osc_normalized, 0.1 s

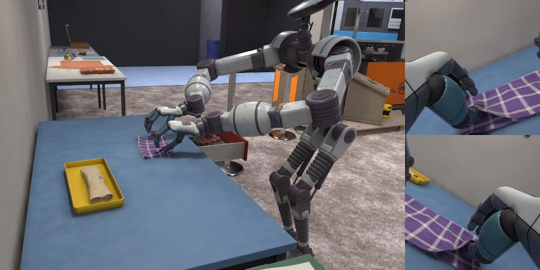R 905 -42 895, 58 0 -82, 82 -1 58, 27, tips 22 34 153, 30 81 155, 6 82 154. L 914 151 892, 56 -22 -80, -82 0 -57, 27, tips 22 -34 153, 30 -81 155, 6 -82 154. Base. Camera 1294 1514 1433, -36 -87 -33, -93 37 4

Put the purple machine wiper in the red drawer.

[-0.016, 0.002, -0.003, 0.000, 0.000, 0.000, 0.55, 0.000, 0.000, 0.000, 0.000, 0.000, 0.000, 0.000, 0.000, 0.000, -0.013, 0.000, 0.000, 0.000, 0.000, 0.000, 0.55, 0.000, 0.000, 0.000, 0.000, 0.000, 0.000, 0.000, 0.000, 0.000, 0.000, 0.000, 0.000]
